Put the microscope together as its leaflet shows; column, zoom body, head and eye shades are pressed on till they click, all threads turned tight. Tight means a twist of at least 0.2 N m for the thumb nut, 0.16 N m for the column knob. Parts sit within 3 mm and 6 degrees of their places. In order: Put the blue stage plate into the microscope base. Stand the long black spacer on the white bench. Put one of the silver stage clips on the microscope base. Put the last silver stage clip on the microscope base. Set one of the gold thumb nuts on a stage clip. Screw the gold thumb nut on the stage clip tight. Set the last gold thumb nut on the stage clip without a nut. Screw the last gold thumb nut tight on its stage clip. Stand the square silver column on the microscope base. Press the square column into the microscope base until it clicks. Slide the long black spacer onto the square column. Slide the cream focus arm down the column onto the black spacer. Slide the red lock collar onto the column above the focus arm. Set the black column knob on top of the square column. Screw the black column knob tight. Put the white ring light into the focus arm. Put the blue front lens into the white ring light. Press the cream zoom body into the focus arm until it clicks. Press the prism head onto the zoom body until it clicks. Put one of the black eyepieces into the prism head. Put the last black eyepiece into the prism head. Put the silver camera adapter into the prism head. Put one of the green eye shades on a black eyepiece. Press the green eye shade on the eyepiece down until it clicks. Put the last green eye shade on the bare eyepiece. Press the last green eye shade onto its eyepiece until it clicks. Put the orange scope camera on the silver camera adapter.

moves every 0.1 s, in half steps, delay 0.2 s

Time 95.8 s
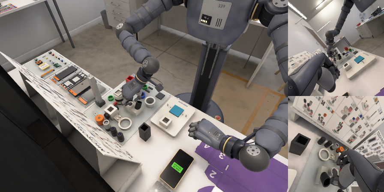C549 R474665383493599512412499452012t517527606i518567607m506543574r490540566l479539559e467616465 L539653333468587538557550435000t521456580i518453624m506456574r490460566l478461560e625613349

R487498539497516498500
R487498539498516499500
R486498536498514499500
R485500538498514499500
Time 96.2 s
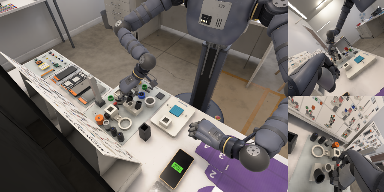C549 R470665391495599510407499462013t517527606i517567608m506543574r490540566l479539559e465615472 L539653333468587538557550435000t521456580i518453624m506456574r490460566l478461560e625613349

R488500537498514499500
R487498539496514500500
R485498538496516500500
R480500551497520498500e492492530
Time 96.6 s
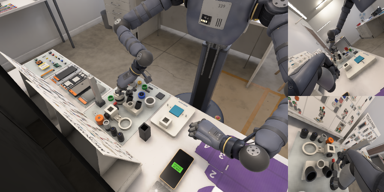C549 R467664398497600509404500472013t517527606i517567608m506543574r490540566l479539559e463615478 L539653333468587538557550435000t521456580i518453624m506456574r490460566l478461560e625613349

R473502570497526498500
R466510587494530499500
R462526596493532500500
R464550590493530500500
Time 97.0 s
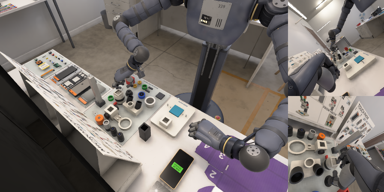C549 R462664408499600506401500487013t517527606i517567608m506543574r490540566l479539559e461614487 L539653333468587538557550435000t521456580i518453624m506456574r490460566l478461560e625613349

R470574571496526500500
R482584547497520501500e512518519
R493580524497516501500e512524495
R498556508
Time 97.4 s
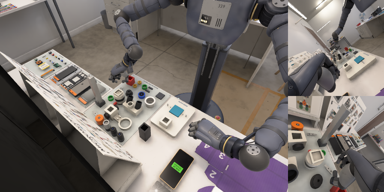C549 R454674426500600501400500508013t517527606i517567608m506543574r490540566l479539559e462614503 L539653333467587538557550435000t521456580i518453624m506456574r490460566l478461560e625613349

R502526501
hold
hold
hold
